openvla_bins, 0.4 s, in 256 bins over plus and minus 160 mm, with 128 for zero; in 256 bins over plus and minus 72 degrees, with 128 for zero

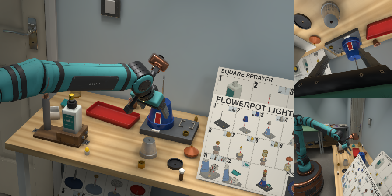R 27 44 1783, 26 50 83, -83 -32 45, 91. Camera 1069, 5 -87 -49

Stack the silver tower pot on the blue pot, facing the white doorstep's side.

124 139 113 124 133 134 211
